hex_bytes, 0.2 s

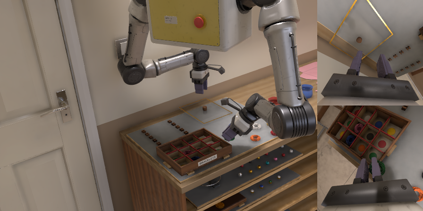R 191 769 1280, -67 74 12, 25 7 97, 12. L 127 715 1637, 0 100 0, -45 0 -89, 40. Base. Camera 864, -5 43 90, 99 11 0

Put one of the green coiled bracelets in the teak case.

97F71B98C85C7F5868EDC80080080080080080092F800800800
